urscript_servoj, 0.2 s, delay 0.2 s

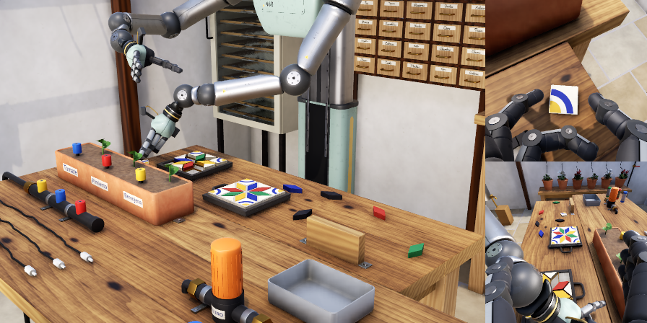R joints 40 50 -35 90 -65 33 119, 552 -142 317, 6 95 -31, 100 -4 7, 126, tips 0 -75 145, 23 74 147, 0 74 147, -23 74 147. L joints 27 -8 -55 63 0 -50 117, 596 -194 46, 54 -33 -77, -53 -85 -1, 54, tips 0 36 145, 23 -103 128, 0 -35 147, -23 22 98. Torso joints 861. Base. Camera 1635 1422 646, -64 -70 -32, -73 68 -2
servoj([0.6907, 0.8791, -0.6157, 1.5791, -1.1370, 0.5783, 2.0813]) # right
rq_move(0) # right
set_thumb([0.000, -0.075, 0.145]) # right
set_index([0.023, 0.074, 0.147]) # right
set_middle([0.000, 0.074, 0.147]) # right
set_ring([-0.023, 0.074, 0.147]) # right
servoj([0.4715, -0.1437, -0.9534, 1.1066, -0.0082, -0.8666, 2.0413]) # left
rq_move(146) # left
set_thumb([0.000, 0.036, 0.145]) # left
set_index([0.023, -0.103, 0.128]) # left
set_middle([0.000, -0.035, 0.147]) # left
set_ring([-0.023, 0.022, 0.098]) # left
set_torso([0.861])
set_base([0.000, 0.000, 0.0000])

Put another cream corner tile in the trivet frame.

servoj([0.6916, 0.8786, -0.6164, 1.5778, -1.1373, 0.5785, 2.0808]) # right
servoj([0.4691, -0.1508, -0.9563, 1.0631, 0.0010, -0.8276, 2.0360]) # left
rq_move(147) # left
set_thumb([0.000, 0.037, 0.145]) # left
set_index([0.023, -0.103, 0.129]) # left
set_base([0.000, 0.000, -0.0002])
